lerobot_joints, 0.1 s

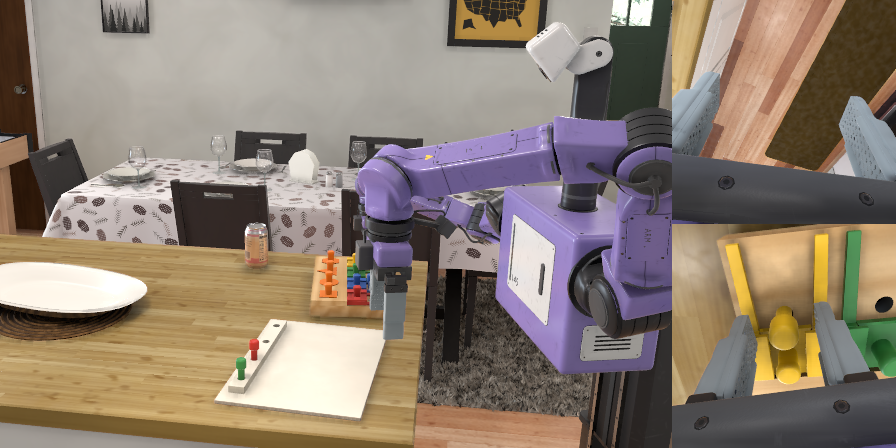R joints 150 117 52 78 -72 -127 16, 292 -717 62, 0 0 -100, 6 100 0, 46. L joints 170 28 22 108 -4 -89 55, 441 225 304, 0 0 -100, 0 100 0, 94. Torso joints 826. Base. Camera 659 1235 757, -13 -95 -29, -99 13 2
{"right_j1.pos": 150.0, "right_j2.pos": 117.4, "right_j3.pos": 51.8, "right_j4.pos": 78.2, "right_j5.pos": -71.9, "right_j6.pos": -127.5, "right_j7.pos": 15.8, "right_grip.pos": 49, "left_j1.pos": 169.6, "left_j2.pos": 27.6, "left_j3.pos": 22.4, "left_j4.pos": 107.7, "left_j5.pos": -4.1, "left_j6.pos": -89.4, "left_j7.pos": 55.0, "left_grip.pos": 100, "t1.pos": 826.0, "forward.pos": 0.0, "left.pos": 0.0, "turn_left.pos": 0.0}

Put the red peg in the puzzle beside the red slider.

{"right_j1.pos": 148.6, "right_j2.pos": 116.3, "right_j3.pos": 54.0, "right_j4.pos": 78.9, "right_j5.pos": -69.2, "right_j6.pos": -130.0, "right_j7.pos": 18.0, "right_grip.pos": 49, "left_j1.pos": 169.6, "left_j2.pos": 27.6, "left_j3.pos": 22.4, "left_j4.pos": 107.7, "left_j5.pos": -4.2, "left_j6.pos": -89.3, "left_j7.pos": 55.0, "left_grip.pos": 100, "t1.pos": 826.0, "forward.pos": -0.1, "left.pos": 0.0, "turn_left.pos": 0.0}
